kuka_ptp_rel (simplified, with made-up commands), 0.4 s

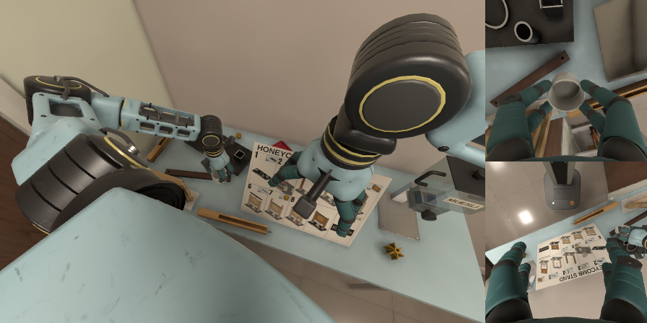R joints 103 10 -78 114 107 -97 16, 282 43 1294, 0 0 -100, 0 100 0, 112, tips 19 -66 131, 19 66 131, -19 66 131, -19 -66 131. L joints 14 82 -50 121 63 -65 132, 321 344 987, 0 0 -100, 0 -100 0, 39, tips 20 27 130, 19 -28 131, -19 -28 131, -19 27 130. Torso joints 915. Base. Camera 107 48 1602, 42 35 -84, 65 -76 0

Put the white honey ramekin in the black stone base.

R: PTP_REL {A1 -0.03, A2 -0.10, A3 -0.07, A4 -0.23, A5 -0.05, A6 -0.01, A7 -0.15}
L: PTP_REL {A1 0.04, A2 -0.11, A3 0.02, A4 -0.21, A5 0.09, A6 -0.03, A7 -0.19}
L: GRIP(24.1)
SET_base({forward 1.6, left 1.0, turn_left 0.06})
